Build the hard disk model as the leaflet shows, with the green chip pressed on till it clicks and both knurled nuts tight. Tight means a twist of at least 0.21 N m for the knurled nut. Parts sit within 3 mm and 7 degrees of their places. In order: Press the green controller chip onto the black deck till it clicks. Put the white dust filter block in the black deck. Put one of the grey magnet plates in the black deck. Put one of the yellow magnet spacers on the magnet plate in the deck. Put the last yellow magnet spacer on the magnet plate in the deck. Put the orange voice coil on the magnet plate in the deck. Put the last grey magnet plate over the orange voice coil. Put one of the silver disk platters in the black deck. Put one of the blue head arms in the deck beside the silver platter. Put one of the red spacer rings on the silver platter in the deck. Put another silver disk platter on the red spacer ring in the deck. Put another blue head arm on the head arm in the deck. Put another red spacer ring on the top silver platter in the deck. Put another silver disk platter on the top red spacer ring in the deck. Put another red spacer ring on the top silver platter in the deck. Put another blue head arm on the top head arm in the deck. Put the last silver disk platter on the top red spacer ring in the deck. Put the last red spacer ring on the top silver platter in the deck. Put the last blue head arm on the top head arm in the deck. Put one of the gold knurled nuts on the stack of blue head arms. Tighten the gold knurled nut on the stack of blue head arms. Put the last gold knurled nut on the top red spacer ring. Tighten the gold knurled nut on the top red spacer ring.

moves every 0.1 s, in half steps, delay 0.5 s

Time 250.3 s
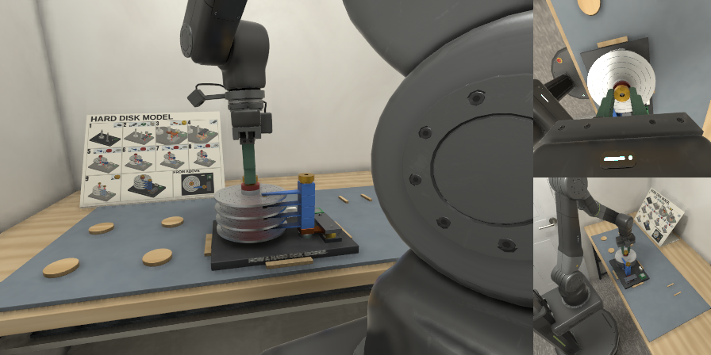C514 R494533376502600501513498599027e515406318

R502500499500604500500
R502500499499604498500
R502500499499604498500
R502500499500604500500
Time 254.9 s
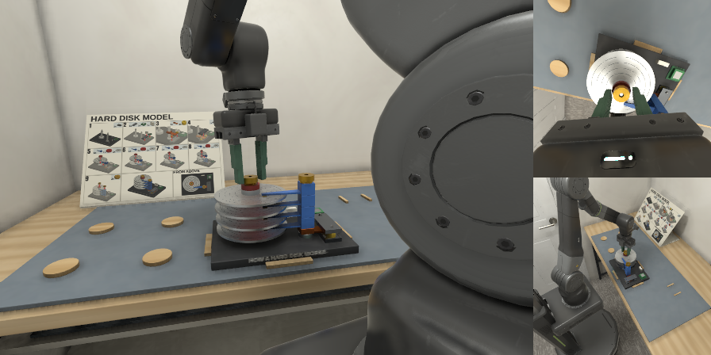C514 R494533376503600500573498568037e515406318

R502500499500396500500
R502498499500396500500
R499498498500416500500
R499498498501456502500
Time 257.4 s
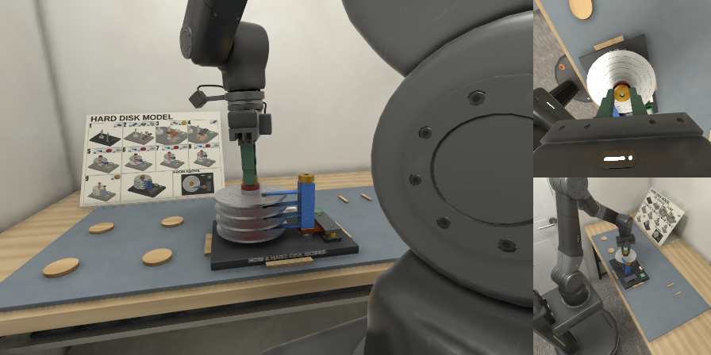C514 R494533376502600501524498597027e515406318

R502498499500606500500
R502498499500606500500
R502498499499606498500
R502498499499606498500
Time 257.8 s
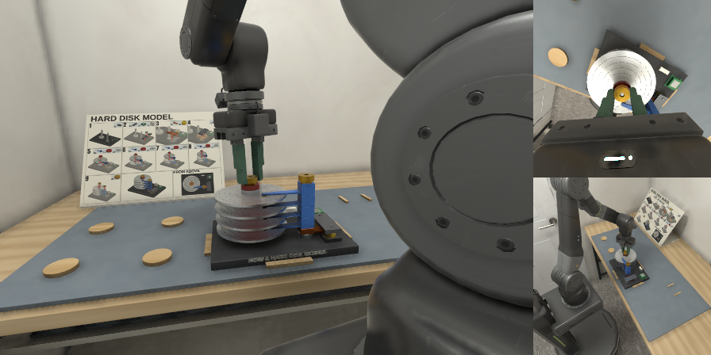C514 R494533376502600499587498550027e515406319

R502498499500586500500
R502498499500546500500
hold
hold
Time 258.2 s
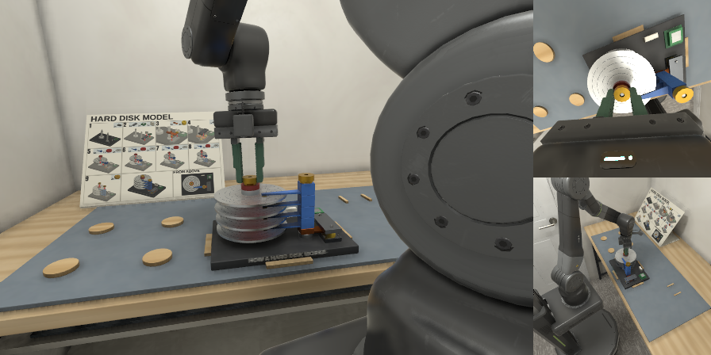C514 R493533376501600498596498473027e515406319

R502498499499518498500
R502498499499536498500
R502498499500542500500
R502498499500542500500
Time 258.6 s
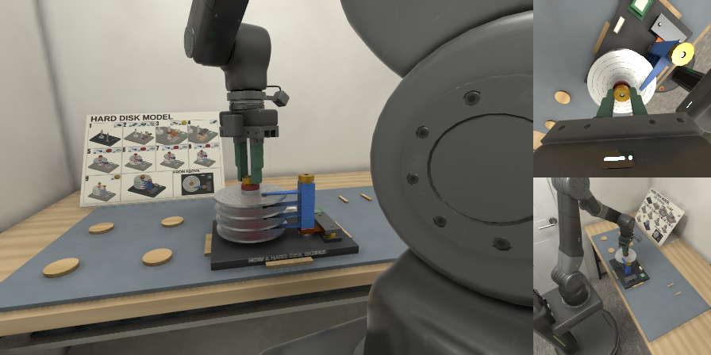C514 R493533376500600497572498431027e515406319

R502498499499544498500
R502498499499544498500
R502498499500544500500
R501498498500542500500
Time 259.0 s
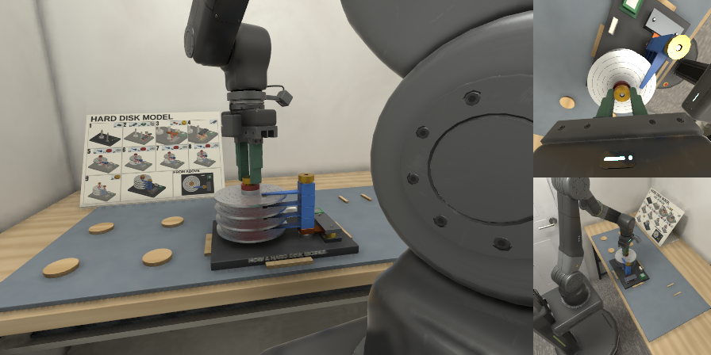C514 R493533376499600497560498420027e515406319

R501498498500530500500
R501498498500516500500
R501498498500508500500
R501498498500506500500
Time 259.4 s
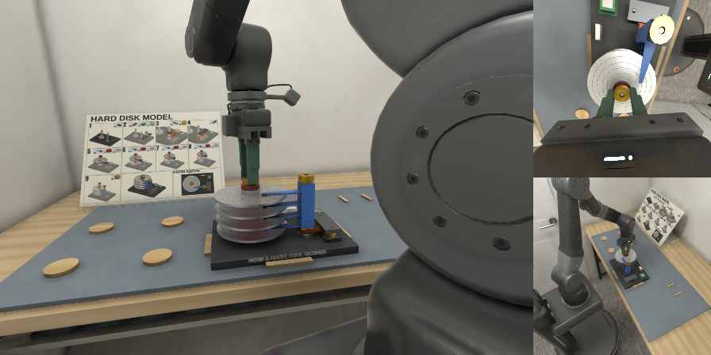C514 R493533376499600498532498405027e515406319

hold
R501498498500504500500
hold
R501498498498504501500
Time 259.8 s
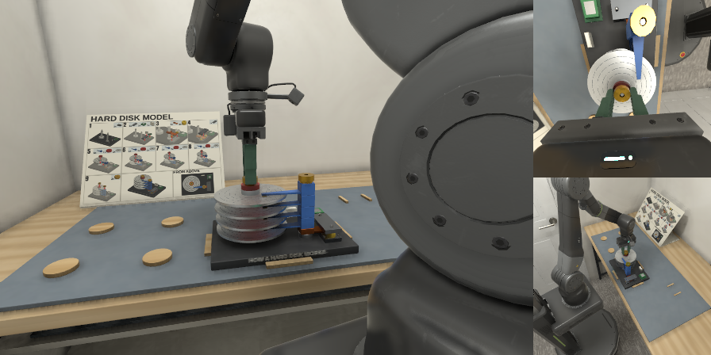C514 R493533376498600498515498401028e516406319

hold
R501498498499504498500
hold
hold
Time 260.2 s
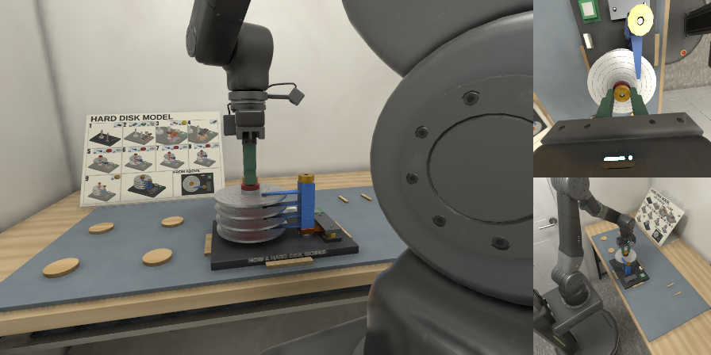C514 R493533376498600498513499401028e516406319

R501498498500502500531
hold
hold
hold
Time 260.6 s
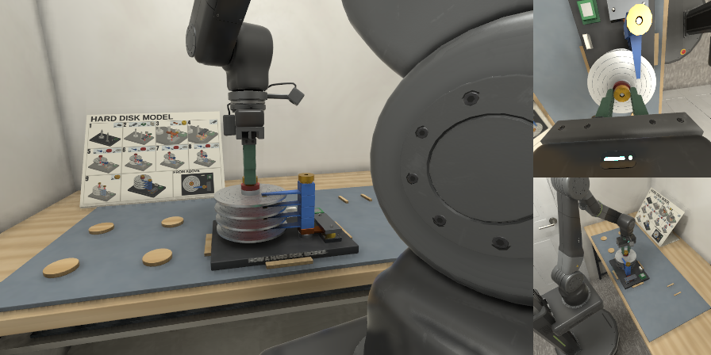C514 R493533376499600498512498401029e515406319

hold
hold
R502496499
R502476499
R503452495
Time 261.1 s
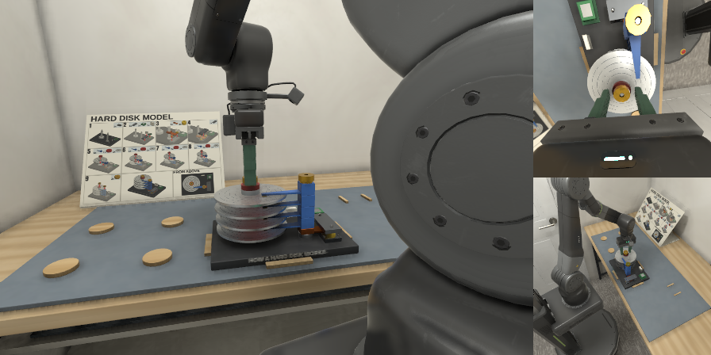C514 R493533376499600498511498401060e515406319

R509426479
R516412462
R523410450
R526418445
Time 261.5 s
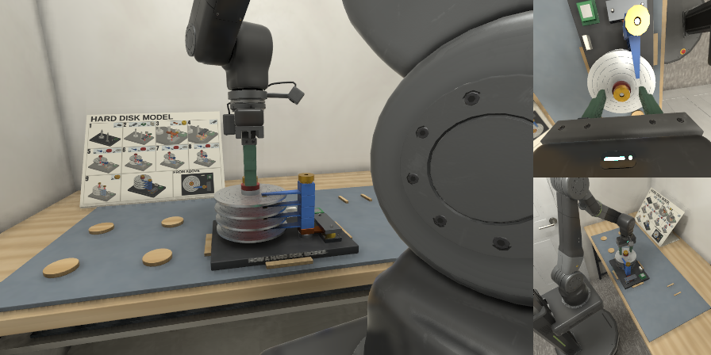C514 R493531376499600498511498401060e516405317

R525434447498498501500
R522452452
R515476465
R510494476
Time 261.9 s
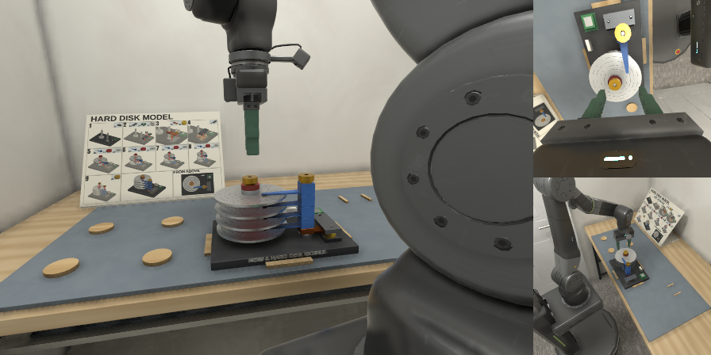C514 R497514369498600498511499401060e527400302

R505502488
hold
hold
hold
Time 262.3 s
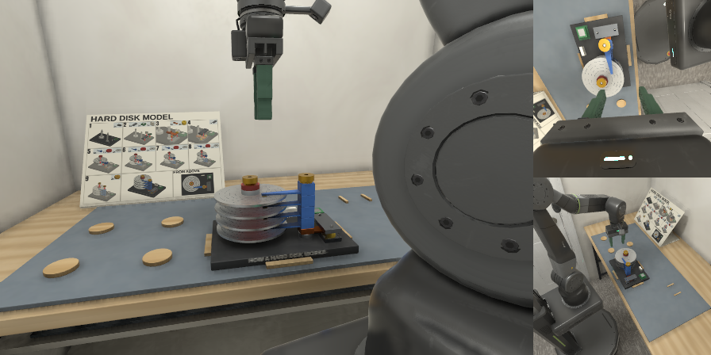C514 R501503359498600498512498401060e537399288

hold
hold
hold
hold
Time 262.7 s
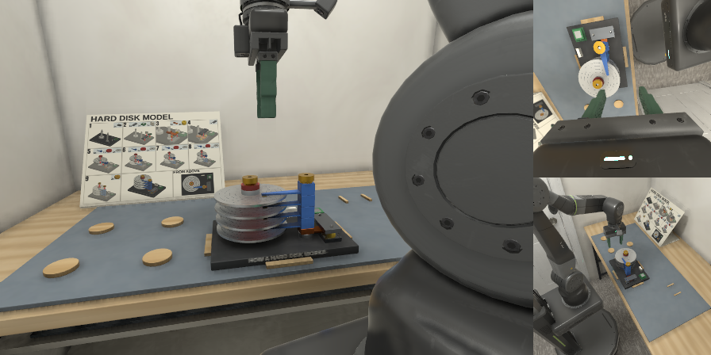C514 R502503358498600498512498401060e538399287

hold
hold
hold
hold
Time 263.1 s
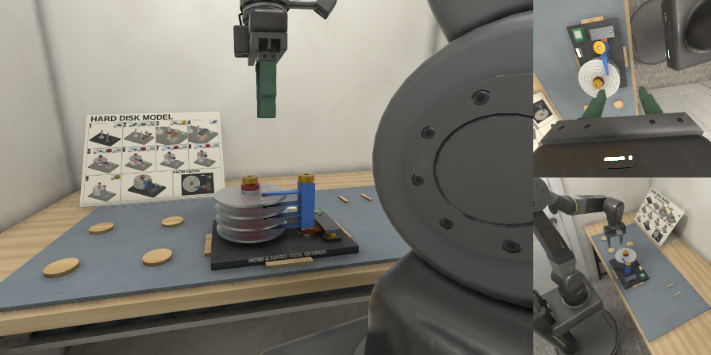C514 R502503358498600498512498401060e538399287

hold
hold
hold
hold
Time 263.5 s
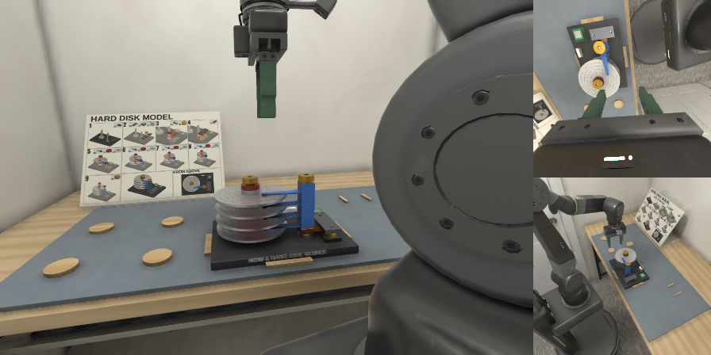C514 R502503358498600498512498401060e538399287

done
